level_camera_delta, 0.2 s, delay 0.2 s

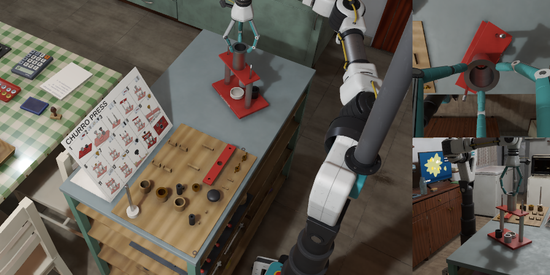R 128 1176 1377, 0 100 0, 87 0 49, 58, tips 0 -35 198, 31 18 199, -31 18 199. Base. Camera 1461, 0 78 62, 100 0 0

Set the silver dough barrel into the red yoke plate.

R500535500500500500486t500518496i475485493m525485492 B500500500
